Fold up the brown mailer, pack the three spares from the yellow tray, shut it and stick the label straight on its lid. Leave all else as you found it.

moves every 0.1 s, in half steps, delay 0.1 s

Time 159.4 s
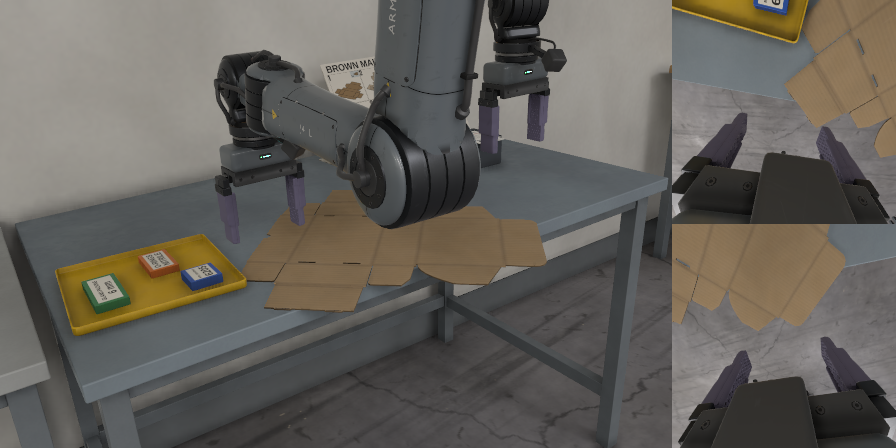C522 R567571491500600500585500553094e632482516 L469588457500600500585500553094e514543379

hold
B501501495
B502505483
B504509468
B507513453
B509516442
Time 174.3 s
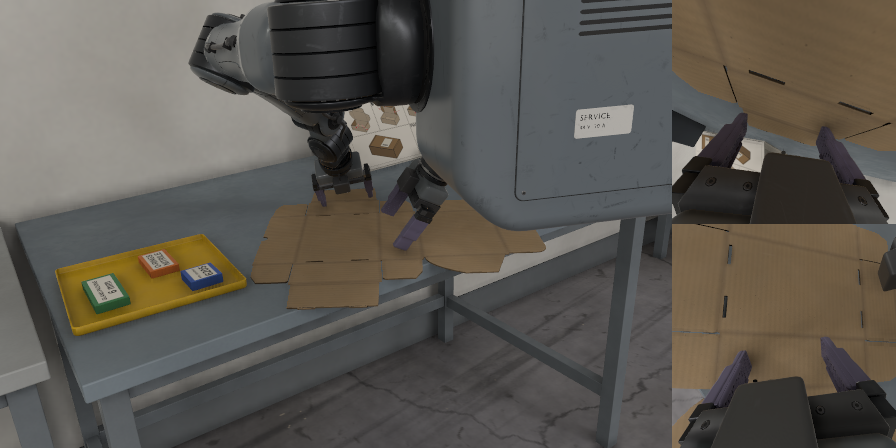C522 R520617520447583518486470595094e625528498 L498618575511576563401514500093e461526473

hold
R515508511505500497500 L482512489498500500500
R524508526507500496500 L467512486498498502500
R529508543509502494500 L455512481496498503500
R532508555511504494500e506486501 L454514475496498503500
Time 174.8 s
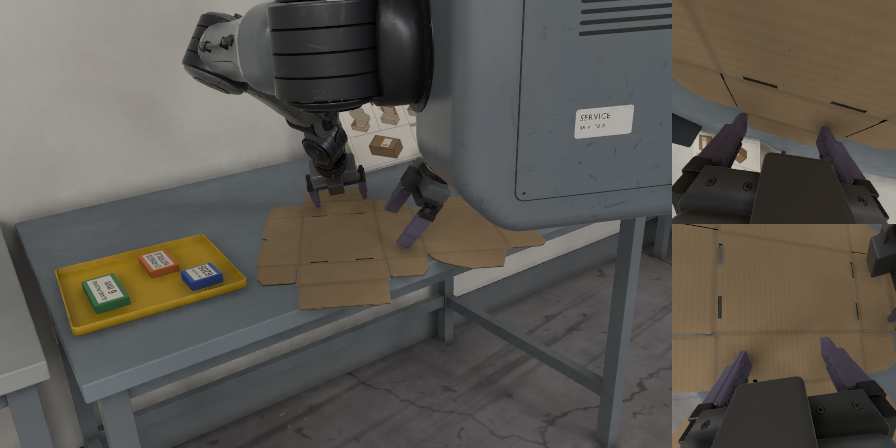C522 R522617524448583520486469594094e626528498 L494618574510576564401512500094e459526472

R537506562513504493500 L452514465496496503500
R542506567515504493500 L451512451495496503500e456482474
R541506569517504494500 L453512432492498500500
R539504574517504494500 L458512415489500496500e431494451
R537504580519504494500 L470512392483502495500e427494443
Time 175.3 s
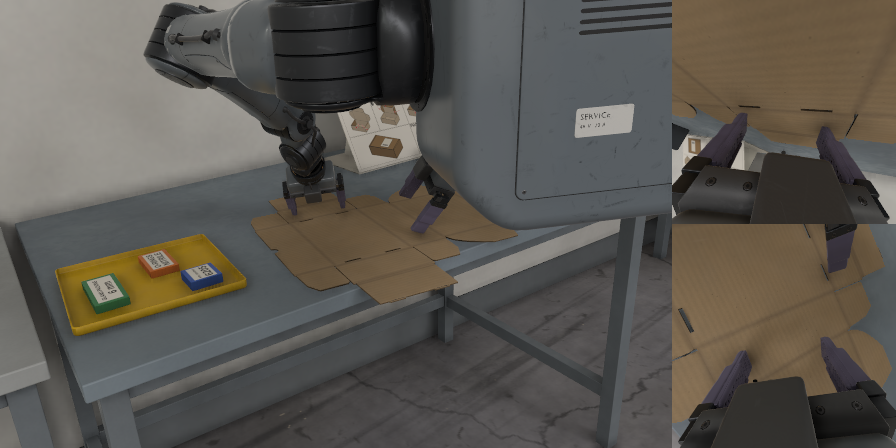C522 R531616541452583528488462592094e628524498 L482619562506578562400509499094e448522466

R531504581519504494500 L487512374476502495500
R522504579518506496500 L512512359472502493500
R511504575518506498500 L535512352472502491500
R497504564516504499500e468510502 L556512352472502491500e474484475
R485506554515502501500e462510502 L569514359472502491500
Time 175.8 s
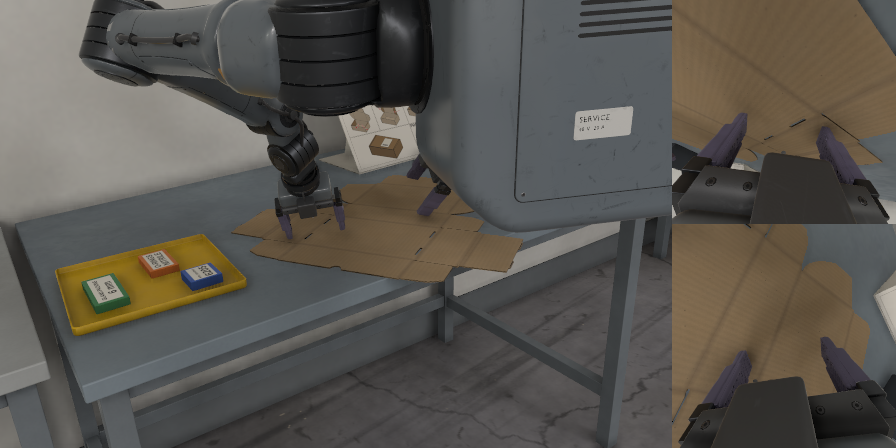C522 R536614562456580541490450586094e626525498 L484619528510588546401512499094e432518451

R472506542511502504500 L579512376474502491500
R467506529509502502500 L582512391477502488500
R463508518507500503500 L577510409481502488500
R459508510505500505500 L569510427485504487500
R465508507503500505500 L560510445487502486500
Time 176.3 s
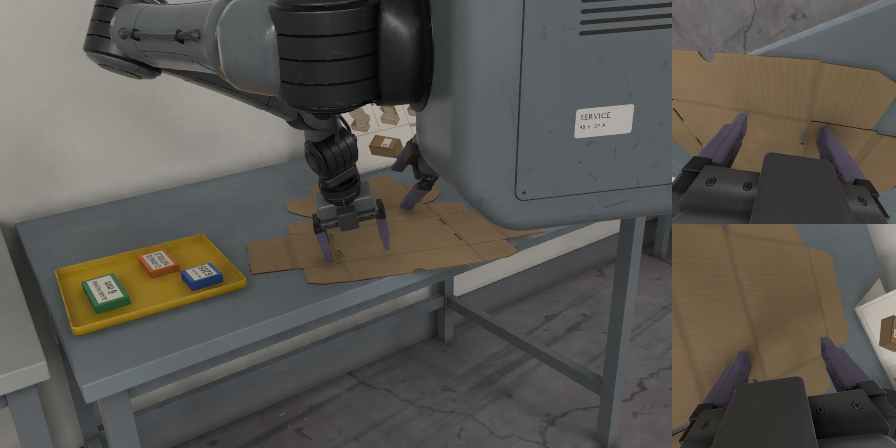C522 R528614571454576546491444583093e615528498 L504619501516594530402518498094e433516452

R467508501 L552510455489502488500
R471508498503500504500 L549510461492502489500
R474508495 L542510467494500489500
L530510476
R495508495
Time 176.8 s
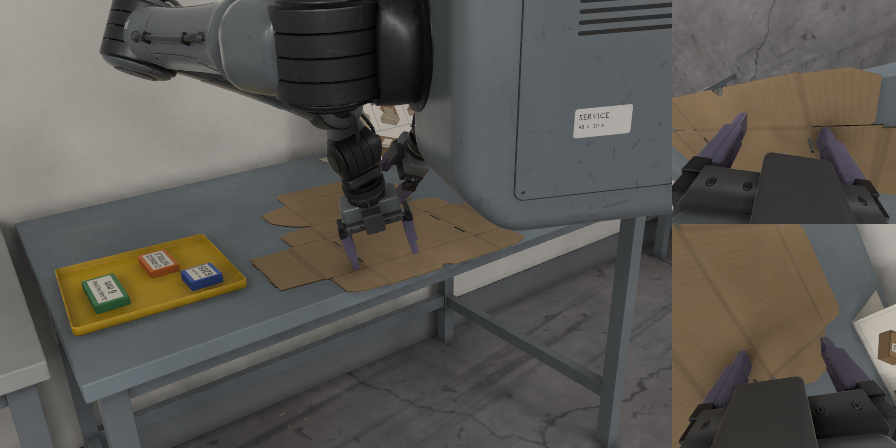C522 R520613573452574547492443582093e608530497 L515619494521595524403522498094e437518456

hold
R499508496500500502500
hold
L508510490497500495500
hold
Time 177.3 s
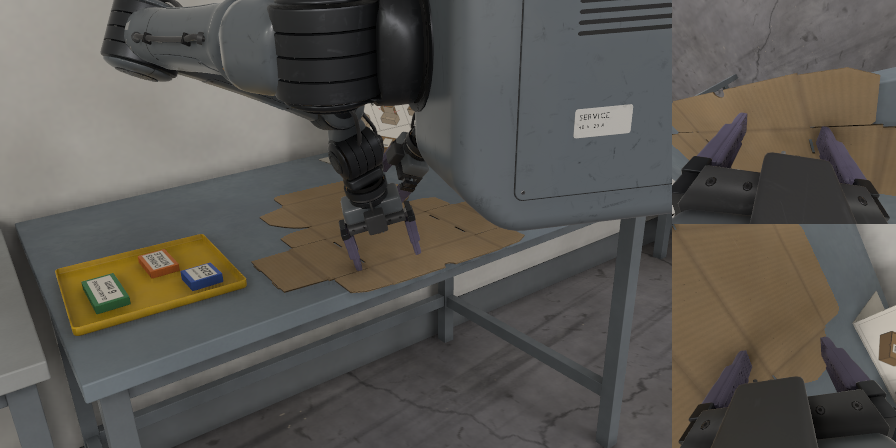C522 R520613572452574546492444582094e607531497 L515619493522595524403523498094e437518456

R501508494 L508510490
R504508491 L519510484496500493500
R509508486 L532510477496500491500e503508505
R514510481498500500500 L543510471496500491500e511506512
R517512482498500498500 L549510470494500491500
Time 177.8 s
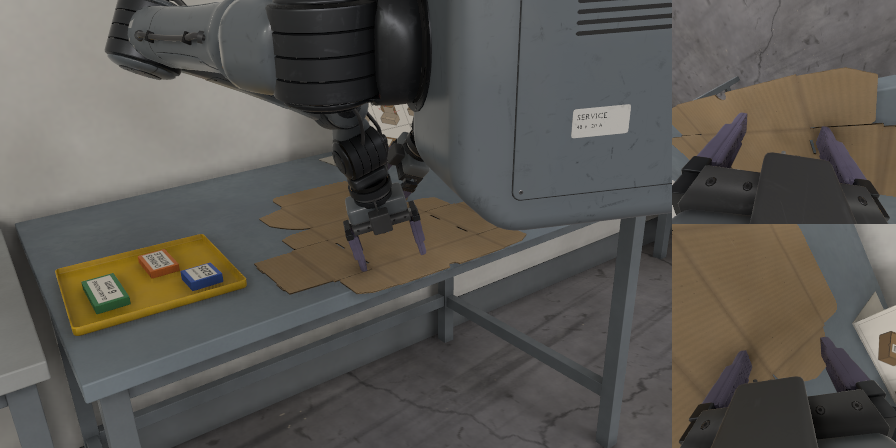C522 R520613571451574547493443582093e609530498 L518618492523595523403524498094e438518458

R513510485 L538510476
R510510490
L510512490498500492500
R507510494498500498500
hold
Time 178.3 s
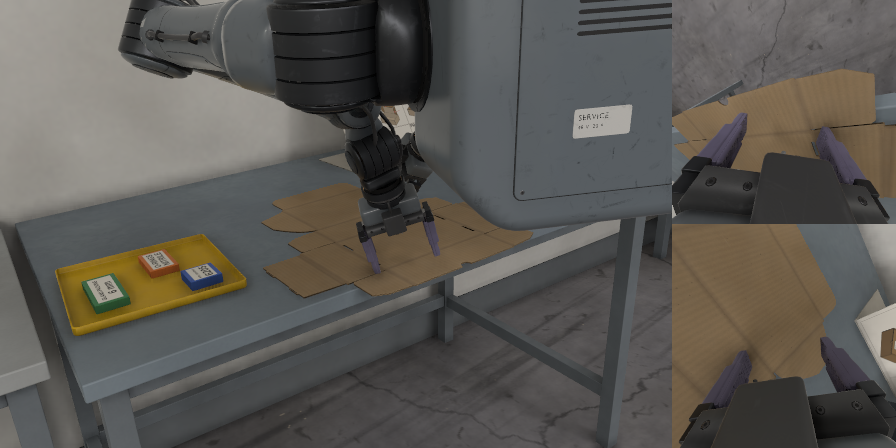C522 R521613570451574546493444582093e611530498 L523618489524595521403525498094e442518461

hold
R510482480498500498500 L509482492
R517460462493498497500 L503456495500500490486
R527470433487496497500e552454504 L478442513505498483500
R532494408483496497500e560468502 L450444526509498476500
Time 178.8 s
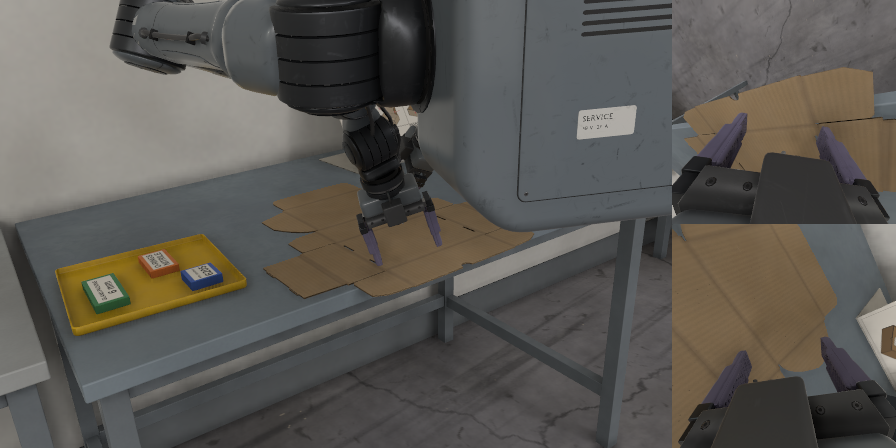C522 R525608564452577543491448585094e615526498 L523612489528593521404529498094e439516459

R537508390479496496500e563478497 L437456533512500471500
R542514385477494497500 L435466534512500467500
R543510389479494496500 L432466538512498467500
R541512390478494494500 L430468539514498467500
R541510390477494497500e545492491 L430466539514498467500
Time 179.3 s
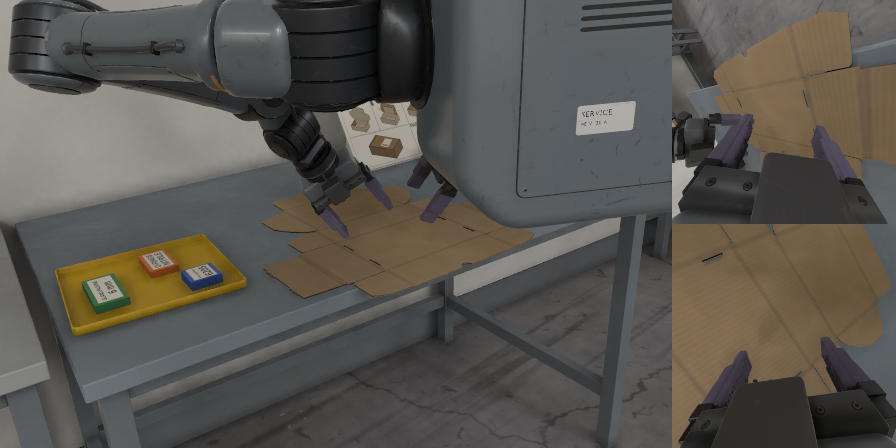C522 R536611534454585525486465593094e632521498 L505600498553579532417555502080e419517431

R540510388477494497500e543494489 L430466537514498469500
R542510387477494497500e545496489 L432466536512498469500
R541510390477494497500 L433468540512496467490e490510463
R544512387476494495500 L432478545512496467500
R541508392479494496500 L433486550514498469500
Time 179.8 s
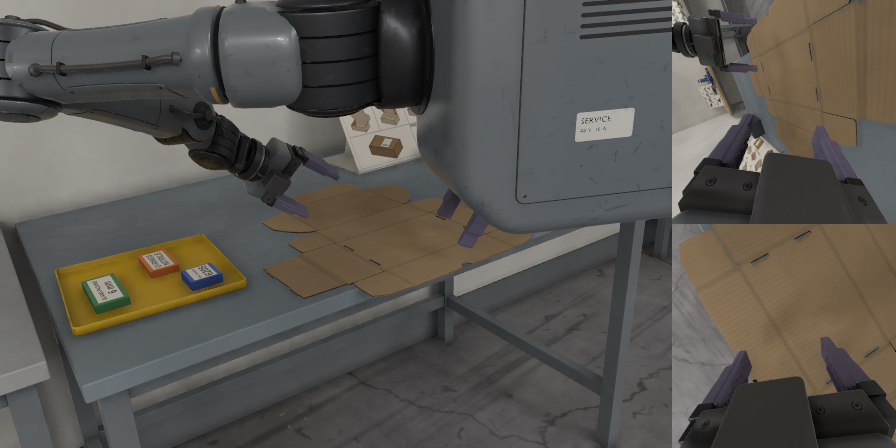C522 R547613504456590504480485597094e645520495 L486591509573554542438578508080e414521413

R537518403481496496500 L440504555514498469500
R530522418483496497500 L445512562512498469500
R519532451489496498500 L448518564512498469500
R505536487 L448518564512498471500
R498532500e488516502 L448520564512498471500
